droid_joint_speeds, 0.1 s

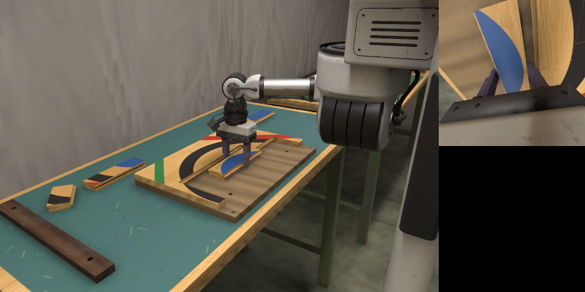R joints 88 83 -93 112 -97 90 115, 630 -237 34, 0 0 -100, 100 0 0, 59. Torso joints 686. Base. Camera 92 566 488, 55 -74 -39, -81 -59 -3

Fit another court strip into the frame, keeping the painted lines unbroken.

[0.00, 0.00, 0.00, 0.00, 0.00, 0.00, 0.00, 0.33, 0.000, 0.000, 0.000, 0.00]
